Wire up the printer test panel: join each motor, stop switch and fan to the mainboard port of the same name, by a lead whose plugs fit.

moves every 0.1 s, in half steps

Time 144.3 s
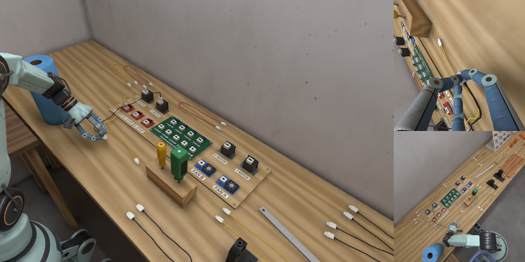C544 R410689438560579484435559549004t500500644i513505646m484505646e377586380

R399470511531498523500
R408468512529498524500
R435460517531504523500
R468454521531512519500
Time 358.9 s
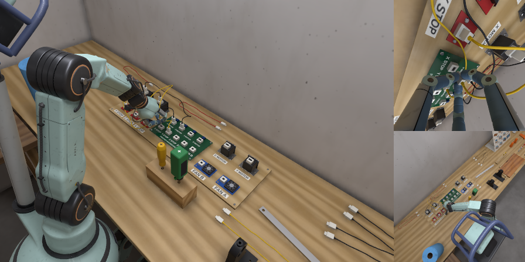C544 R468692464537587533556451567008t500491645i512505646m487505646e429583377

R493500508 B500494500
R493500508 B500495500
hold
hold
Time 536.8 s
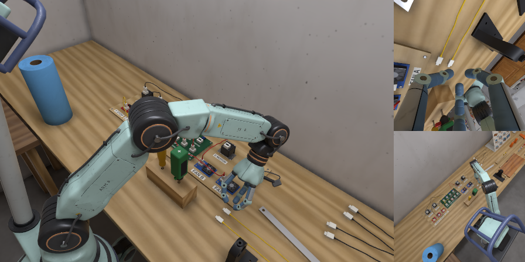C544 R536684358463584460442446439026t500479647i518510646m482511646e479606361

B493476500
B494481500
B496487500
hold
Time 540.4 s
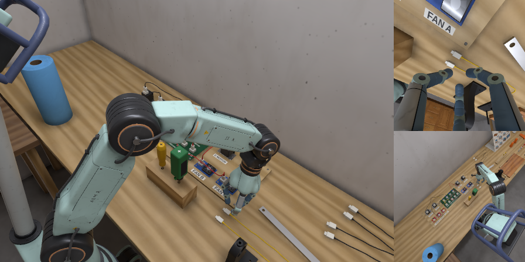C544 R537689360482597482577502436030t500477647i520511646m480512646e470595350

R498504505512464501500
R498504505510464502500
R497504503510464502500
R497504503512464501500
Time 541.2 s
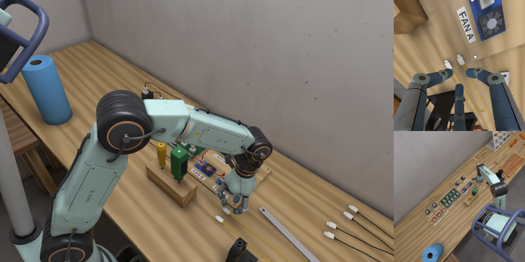C544 R536690362489599489599510487030t500477647i520511646m480512646e466592349

R499504503508464498500
R499504503508462498500
R497506503508462498500
R497506503508464498500
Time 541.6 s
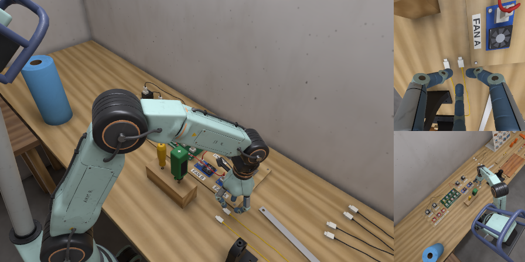C544 R536692363492599493598509516030t500477647i520511646m480512646e465591348

R499506503507464497500
R499506503505464497500
R499504503505462497500
R497506503505462497500
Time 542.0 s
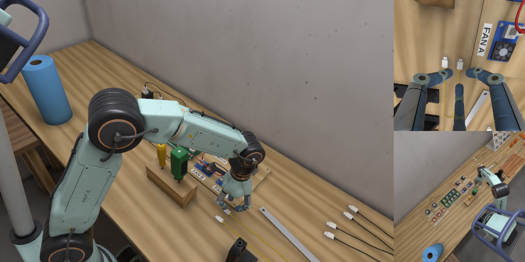C544 R535693364495600496590506543030t500477647i520511646m480512646e463590348

R497506503505464496500
R499506503505464496500
R498506501505462497500
R500510500505464496500
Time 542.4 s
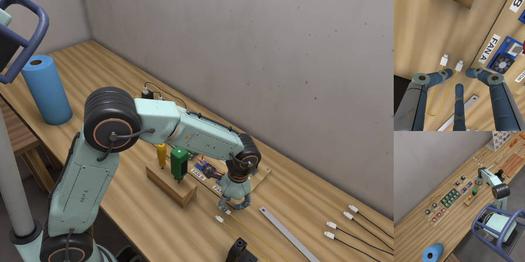C544 R535694364499600499575502566030t500477647i520511646m480512646e462589347

R499522503503478497500
R499532503500492500500
R501526502500498500500
R500512500
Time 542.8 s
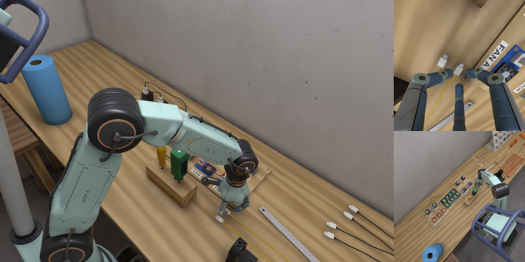C544 R535700365500600500567500574030t500477647i520511646m480512646e463590348

hold
hold
hold
R500502500
R500506500
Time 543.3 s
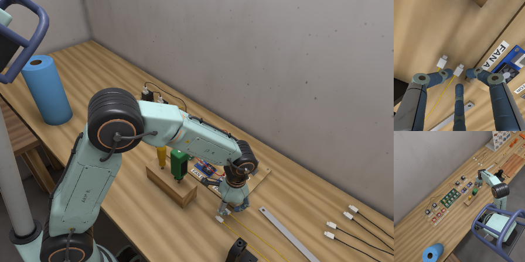C544 R535700365500600500567500574030t500477647i520511646m480512646e463590348

R500510500
R498510501
R498510501
R498512501
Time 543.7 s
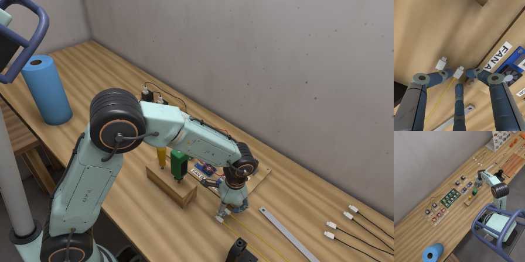C544 R535702365500600500567500574030t500477647i520511646m480512646e464591348

R500512500500502500500
R500512500
R500510500
R498508501
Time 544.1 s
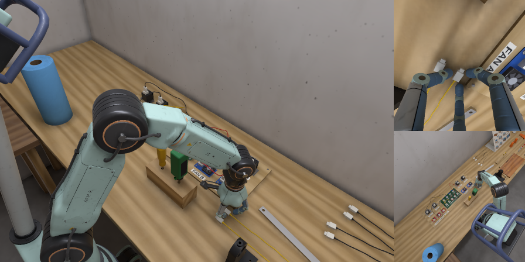C544 R535704365500600500568500573030t500477647i520511646m480512646e465591348

R498506501
R500500500
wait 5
Rt500504500i496498500m503498500
hold
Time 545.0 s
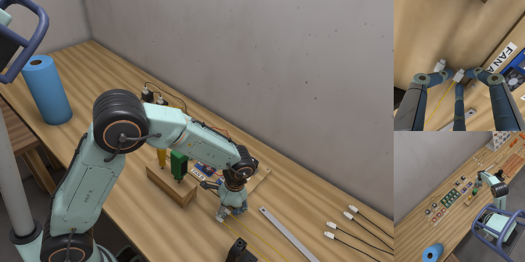C544 R535705365500600500568500573027t500479646i519511646m481511646e465591348

Rt500505500m503498500
Rt500505500i496498500m504498500
Ri496498500m504498500
R500500500i499499500m504498500
Rt500502499i497498499m502498499
Rt500506497i493495496m507496496
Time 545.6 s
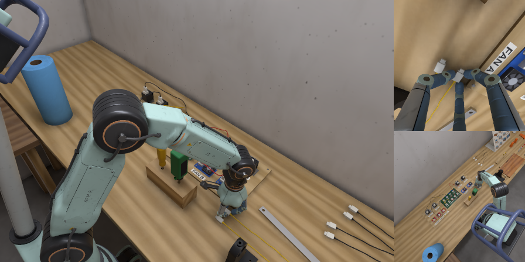C544 R535704365500600500568500573020t500483647i516509647m484509647e465591348

Rt500510495i488493493m511493493
Ri488493493
hold
hold
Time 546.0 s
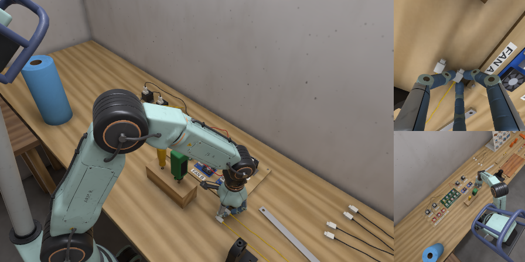C544 R535705365500600500568500573017t500484646i514509646m486509646e465591348

hold
Ri490493495
Ri495494497m506493496
Rt500507497i500495500m502494499
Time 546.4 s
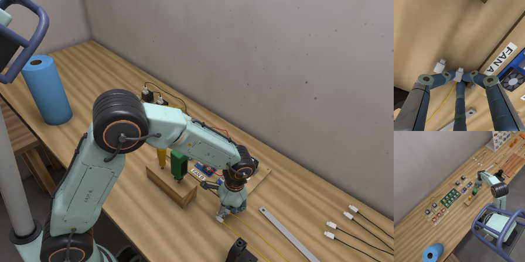C544 R535705365500600500568500573013t500483646i510508644m488509644e465591348

Rm501494499
Rt500508496i500495499m501493498
Rt500507497i495495497m505496497
hold
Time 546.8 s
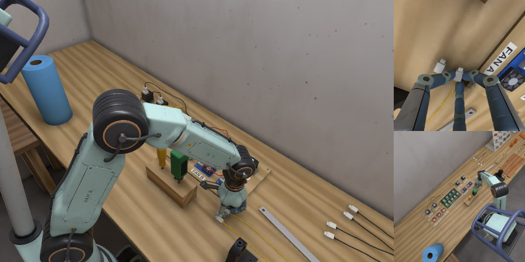C544 R535705365500600500568500573014t500483646i511508645m488508645e465591348

hold
hold
R497484499500496500500
R493468499500490500500
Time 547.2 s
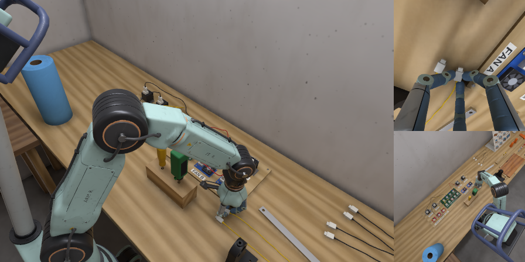C544 R534703365500600500567500574014t500483646i511508645m488509645e464591348

R482468495501478497500
R473478488500470496500
R465488486499466498500
R462496485498464501500
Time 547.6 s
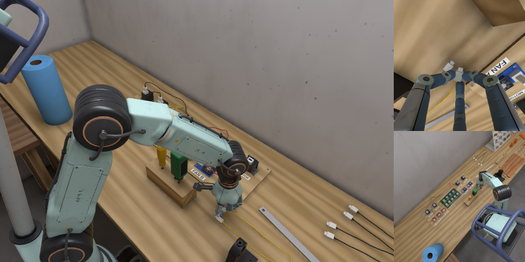C544 R529698363502600501551498586014t500483646i511508645m488509645e457587346

R462500485498462501500
R462502485498464501500
R460502485498464501500
R460502485500464500500
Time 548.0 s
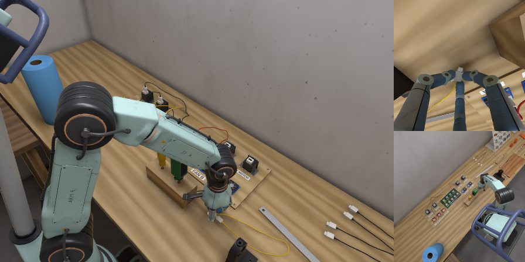C544 R521698359502600500525499597014t500483646i511508645m488509645e450585344

R462500485500464500500
R461500483498464501500
R462502485497464499500
R460504485497464499500
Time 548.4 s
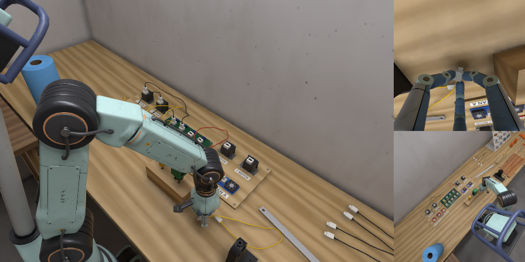C544 R512699356502600500498500600014t500483646i511508645m488509645e443582342

R463508486499464503500
R468514488498466505500
R481522491497476503500
R491524495499486503500
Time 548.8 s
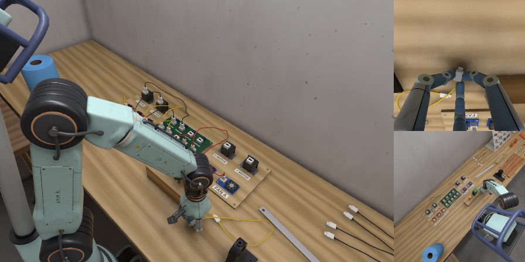C544 R506702353500600499475501597014t500483646i511508645m488509645e441582342

R497514499501494502500
hold
R500500500
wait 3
R500502500
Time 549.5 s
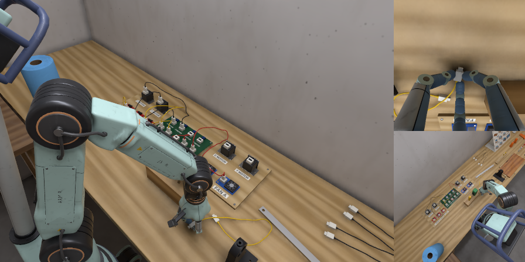C544 R505704353500600500472500596014t500483646i511508645m488509645e442582342

R500506500
R500508500
R500508500
R500500500
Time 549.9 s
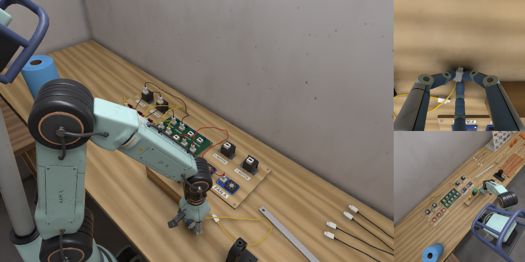C544 R505705353500600500472500596014t500484646i511508645m488509645e443582342

Rt500508497i494495497m506495497
hold
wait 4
Rt500507497i496495497m504495497
Rt500500499i502499500m498499500
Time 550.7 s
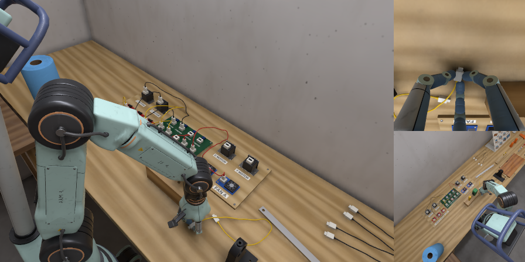C544 R505704353500600500472500596014t500484646i511508645m488509645e443582342

Rt500494500i508503501m493502501
Rt500493500i510504501m491503501
Rt500493500i510504501m491504502
Ri505502501m495502501
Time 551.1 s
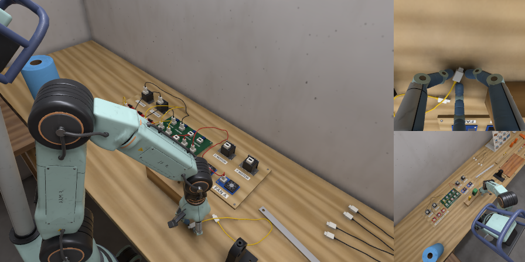C544 R505705353500600500472500596029t500477646i519512646m481511646e443582342

hold
hold
Rt500501500
R500500500
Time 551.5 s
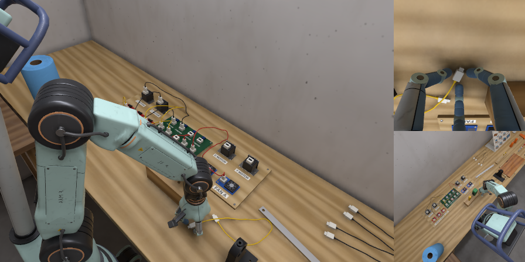C544 R505704353500600500472500596033t500475646i521512646m479512646e443582342

hold
hold
hold
R500486500498504501500i500499500m501500500
R501474502498510505500t500508497i489493495m511494495
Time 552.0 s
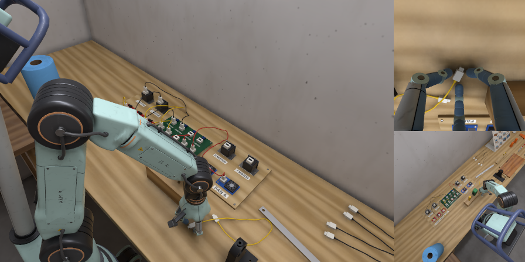C544 R505703353499600499473501596032t500476646i521512647m479512646e442582342

R503476501498520510500t500520491i475485485m525486486
R504484500495530513500t500502501i499500501m501500501
R507488501493534514500t500505498i493496497m507496497
R505488502492534515500t500490505i512508507m488507507
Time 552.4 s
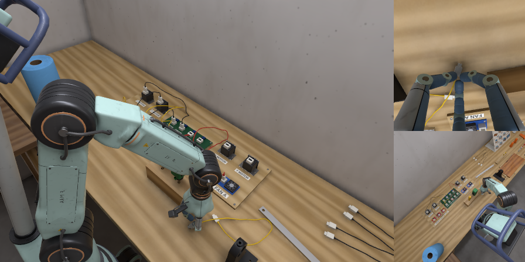C544 R506699353490599497493502600010t500485644i510506643m490506643e444583342

R505488502491534518500
R507488501490532516500m491505504
R510490502489532514500
R508490503487532515500
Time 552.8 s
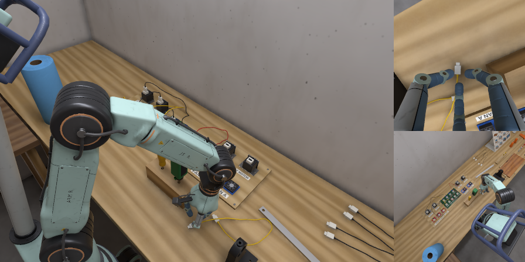C544 R507696353478597493517511598025t500479646i518510646m482510646e451585344

R510492502485532516500
R510492502485532516500
R510492502485530516500
R511492504483530515500
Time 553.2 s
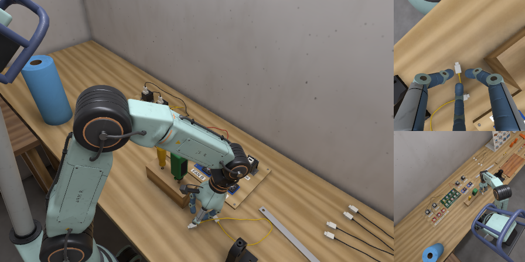C544 R509694354465593489537525589026t500479646i518511646m481510646e459588346

R512492503482530513500
R512492503480530514500
R512494501478528515500
R512496503477526513500
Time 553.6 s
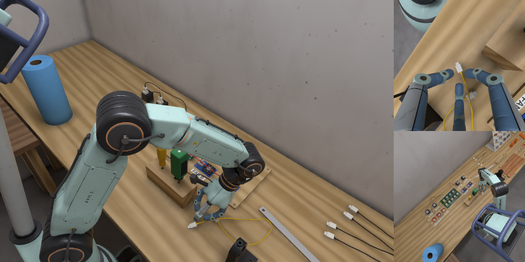C544 R511692354452586484552542574026t500479646i518511646m481510646e468593348

R511498504477526513500
R511500504477526513500
R510506502475524514500
R507510501474524514500
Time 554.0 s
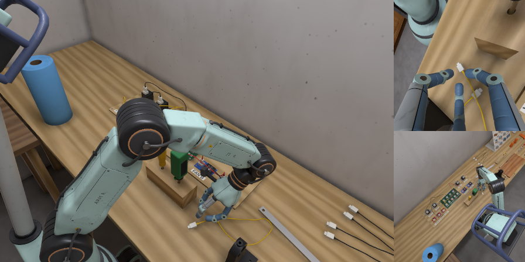C544 R513692355441578480560559554026t500479646i518511646m481510646e477599351

R504512500473522517500
R502514499473520517500
R502514499472520515500
R500516500474518514500
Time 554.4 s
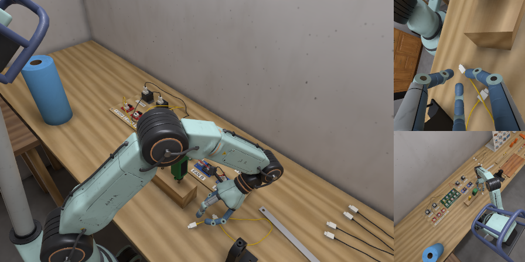C544 R513694355429566475559575530026t500479646i518511646m481510646e486607353

R496526500483510510500
R492534497493504503500
R493524499
R496510500500500500500
